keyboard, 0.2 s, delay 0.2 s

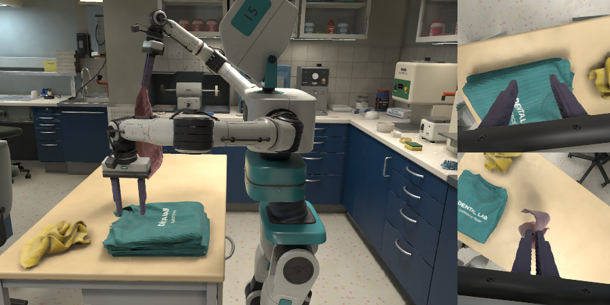R -335 134 1542, -21 97 -11, -45 0 89, 8. L -287 470 1055, 0 99 14, -100 0 3, 60. Base. Camera 1442, 0 26 97, 100 -2 0

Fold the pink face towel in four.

R> x1
